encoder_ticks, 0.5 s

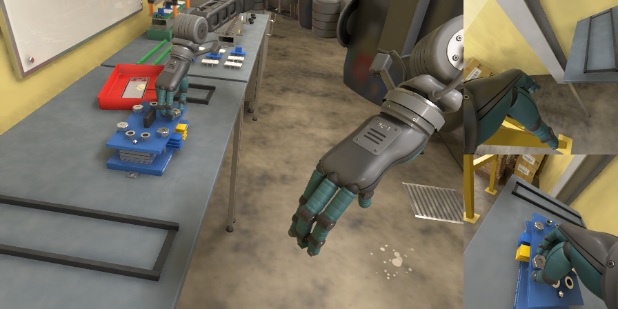R joints 77 94 -86 123 87 -45 0, 445 -367 86, -2 1 -100, 87 49 -1, 34, tips 14 22 124, 23 71 125, 6 72 125, -10 40 65. L joints 59 56 -39 126 57 -98 51, 496 235 229, 0 0 -100, -100 0 0, 96, tips 15 12 123, 21 -106 124, 4 -106 125, -12 -107 122. Torso joints 262. Base. Camera 792 433 533, -46 -69 -56, -85 53 5
2924,3123,1064,3449,3034,1536,2046,34,14,22,124,23,71,125,6,72,125,-10,40,65,2714,2686,1605,3481,2698,931,2631,96,15,12,123,21,-106,124,4,-106,125,-12,-107,122,262,0,0,2048

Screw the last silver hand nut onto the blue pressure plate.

2986,3003,1022,3235,3436,1307,1290,34,14,22,124,23,71,125,7,73,125,-10,40,66,2713,2685,1607,3480,2697,929,2629,96,15,12,123,21,-106,124,4,-106,125,-12,-107,122,262,0,0,2048
